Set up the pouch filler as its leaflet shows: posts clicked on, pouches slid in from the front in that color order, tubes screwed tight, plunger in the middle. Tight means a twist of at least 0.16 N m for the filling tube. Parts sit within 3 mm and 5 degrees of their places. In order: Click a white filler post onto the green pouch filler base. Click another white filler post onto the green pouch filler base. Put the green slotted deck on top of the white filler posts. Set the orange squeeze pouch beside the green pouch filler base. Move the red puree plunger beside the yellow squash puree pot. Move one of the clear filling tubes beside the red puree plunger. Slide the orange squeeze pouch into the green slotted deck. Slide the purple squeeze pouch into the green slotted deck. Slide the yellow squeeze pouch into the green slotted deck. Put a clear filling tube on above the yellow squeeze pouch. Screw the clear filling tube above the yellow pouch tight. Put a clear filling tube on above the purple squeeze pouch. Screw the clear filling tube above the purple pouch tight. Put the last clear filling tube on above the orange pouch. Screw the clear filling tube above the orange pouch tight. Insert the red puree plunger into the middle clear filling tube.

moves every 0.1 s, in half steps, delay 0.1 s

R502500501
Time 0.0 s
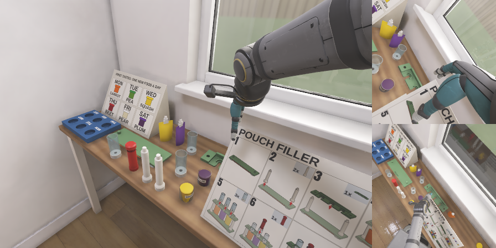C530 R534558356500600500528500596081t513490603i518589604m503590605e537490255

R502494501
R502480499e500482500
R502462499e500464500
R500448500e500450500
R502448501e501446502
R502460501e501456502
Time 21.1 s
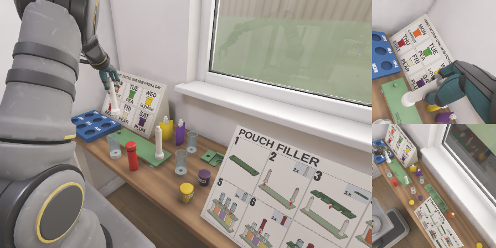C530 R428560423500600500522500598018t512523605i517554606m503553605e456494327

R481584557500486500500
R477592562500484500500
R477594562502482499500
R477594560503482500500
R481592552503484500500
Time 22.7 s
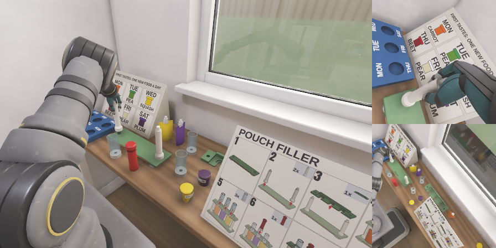C530 R421593441498600501505499600018t512523605i517554606m503553605e452519347

R502516499
R502512499
R502506499
hold
hold
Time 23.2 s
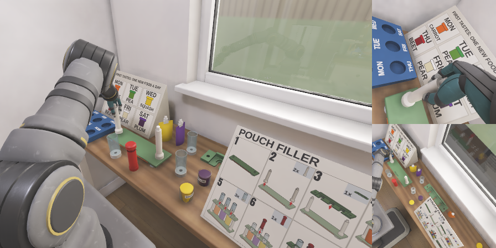C530 R421596441498600501505499600018t512523605i517554606m503553605e452520347

R502506499t501518494i500486495
R502514499t503526490i500481492m501493497
R502520499t503528489i499480492m501492497
R502520499i498480492m501491497
R502522499
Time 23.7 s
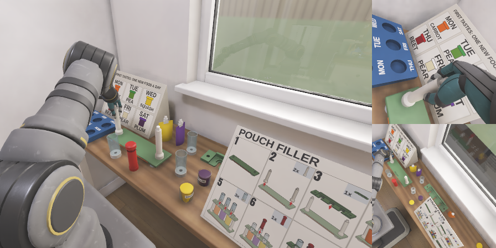C530 R421597441498600501505499600017t511524605i518553606m503553605e451521348

R502526499
R502528499
R502530499
hold
R502528499
R502518499
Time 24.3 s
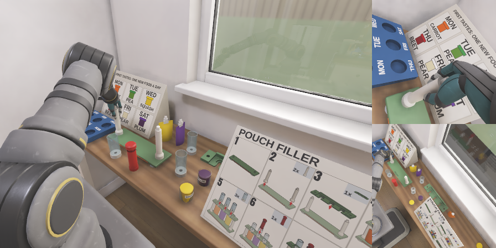C530 R421598441498600502505498600017t511523604i518553605m504552605e451521348

R502506499
R502498499
R502492499
R502492499
R502492499
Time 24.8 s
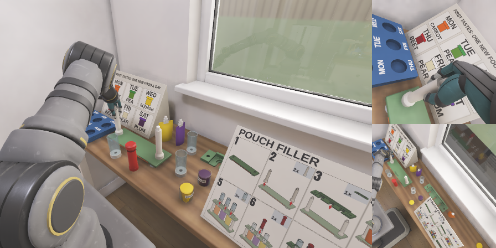C530 R421597441498600501505499600017t511523605i518553605m504552606e451520347

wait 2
Rt503522493i499486495m500493497
Rt501508498i499495499m500498499
Rt500499500i500501500m500501500
Rt500499500i500501500m500501500
Rt500499500i500501500m500502500
Rt500498500i500502500m500502500
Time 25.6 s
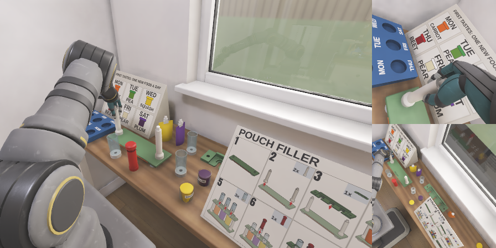C530 R421597441498600501505499600021t511521605i519555606m503554606e451520347

Rt501495499i500506499m500506499
Rt501491499i499510499m500510499
Rt502494500i499508500
Rt501497500
Rt501500500
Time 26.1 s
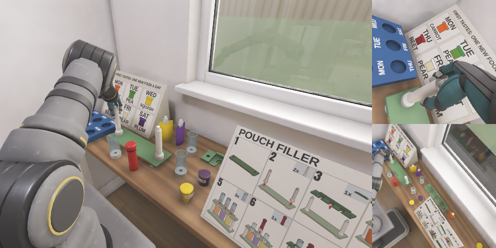C530 R421597441498600501505499600039t512513604i518564605m503564605e451520347

hold
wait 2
R502462499t500499500m500501500
R502424499e514474489
R502392499
R508384497
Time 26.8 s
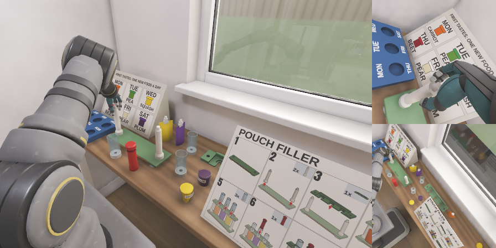C530 R421587441498600501505499600040t512513604i518565606m503566605e453516346

R538406487498504497500
R572436473494508492500
R604474462492514489500
R620500457490516487500
R628518454490516487500
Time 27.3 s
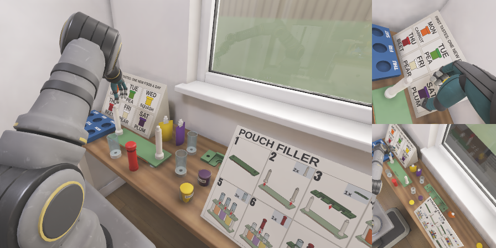C530 R435575436503600498512502599040t512513604i518565606m503566605e459507339

R629524452490516487500
R631528451490516487500
R631528451491516484500e536480475
R629528452491516484500
R629528452491516484500
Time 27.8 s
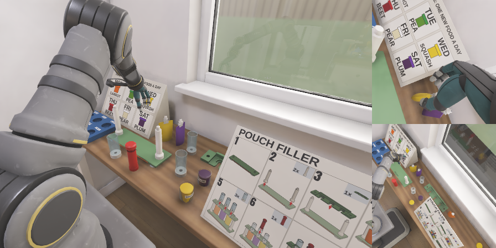C530 R462581426512599491523506597040t512513604i518565606m503566605e466501333

R629528452492516486500
R629530452494516485500
R628530451494516485500
R628528451492516483500
R629528452494516485500
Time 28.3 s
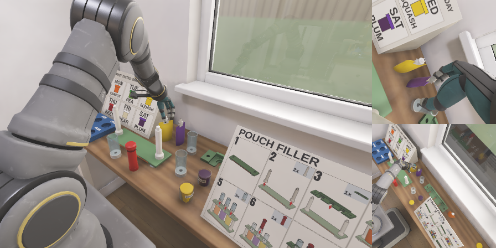C530 R489587416521596484535508593040t512513604i518565606m503566605e471500330

R629530452494514485500
R629530452495514484500
R629528452494514482500e527514500
R628528451494516482500e528518501
R628530451495516484500e531522504
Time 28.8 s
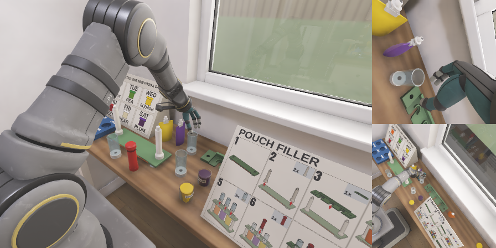C530 R516593406530593477545507589040t512513604i518565606m503566605e476502330

R629530452497514482500e528524507
R628530454497514482500e527528510
R628530454497514482500e528534511
R627532452497514482500e531540512
R625540453497512482500e532548516
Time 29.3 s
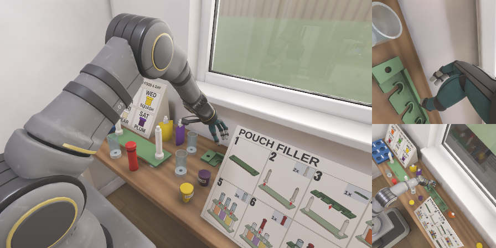C530 R542600396538588471555504583040t512513604i518565606m503566605e483508332

R616552458497512482500e533558520
R584574469498508487500e525568526
R548588481e516572531
R520572493e505554524
R504540499500500497500e501530514
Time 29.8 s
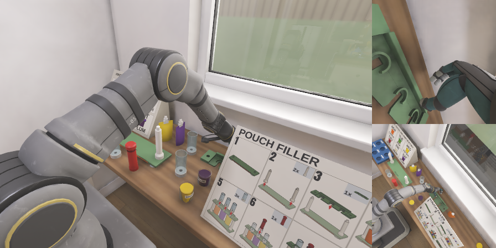C530 R559614390543584467560501580040t512513604i518565606m503566605e488521337

hold
hold
hold
hold
hold
R500520497
